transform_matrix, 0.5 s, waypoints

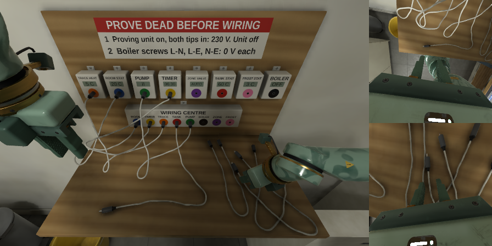R 432 -206 137, 40 17 -90, 39 -92 0, 29. L 345 214 367, 14 -4 -99, -9 -100 3, 30. Base. Head 0 39. Camera 149 0 592, 78 0 -63, 0 -100 0
right matrix: 0.830 0.387 0.401 0.432 0.347 -0.922 0.173 -0.206 0.437 -0.004 -0.900 0.137; gripper: 0.029
left matrix: 0.986 -0.094 0.137 0.345 -0.090 -0.995 -0.038 0.214 0.140 0.025 -0.990 0.367; gripper: 0.030
base: 0.000 0.000 0.000
head: -0.001 0.681

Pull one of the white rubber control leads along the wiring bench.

right matrix: 0.854 0.317 0.412 0.435 0.283 -0.948 0.143 -0.203 0.436 -0.005 -0.900 0.119; gripper: 0.017
left matrix: 0.987 -0.093 0.129 0.346 -0.090 -0.995 -0.035 0.214 0.132 0.023 -0.991 0.367
base: 0.001 0.000 -0.001
head: 0.001 0.680
